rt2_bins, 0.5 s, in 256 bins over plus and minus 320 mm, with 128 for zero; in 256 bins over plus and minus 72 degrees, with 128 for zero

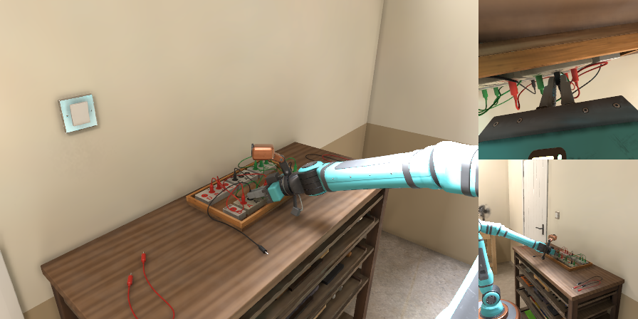R 649 121 55, 77 44 -46, -49 87 0, 10. Base. Camera -187 695 632, 77 -48 -41, -54 -84 -1

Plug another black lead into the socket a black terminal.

0 128 128 128 128 128 128 200 128 128 128
